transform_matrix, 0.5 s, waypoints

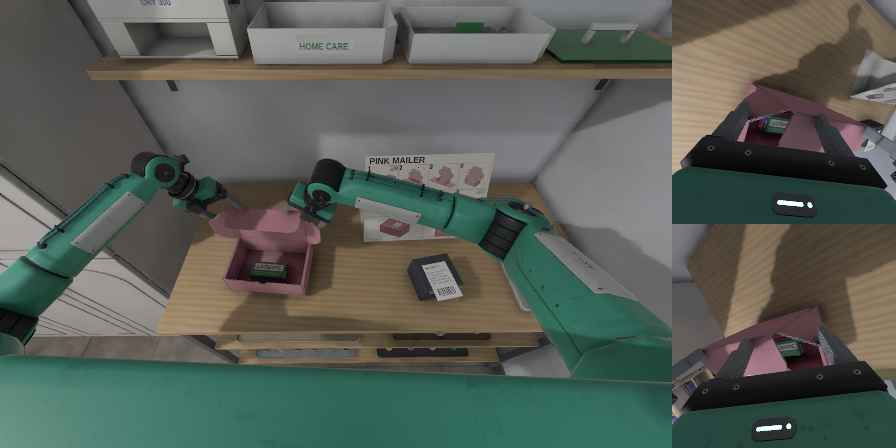R 581 110 219, 25 35 -90, -20 -89 -40, 91. L 594 337 219, 22 -36 -91, 11 -91 39, 91. Base. Head 2 52. Camera 127 4 778, 61 2 -79, 4 -100 0
right matrix: 0.946 -0.204 0.250 0.581 -0.285 -0.892 0.350 0.110 0.152 -0.402 -0.903 0.219; gripper: 0.091
left matrix: 0.970 0.108 0.219 0.594 0.184 -0.913 -0.364 0.337 0.160 0.393 -0.905 0.219; gripper: 0.091
base: 0.000 0.000 0.000
head: 0.038 0.909

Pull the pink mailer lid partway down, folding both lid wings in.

right matrix: 0.860 -0.379 0.341 0.571 -0.491 -0.795 0.355 0.122 0.136 -0.473 -0.870 0.211; gripper: 0.072
left matrix: 0.906 0.293 0.304 0.582 0.399 -0.832 -0.386 0.325 0.140 0.472 -0.871 0.212; gripper: 0.071
head: 0.039 0.908
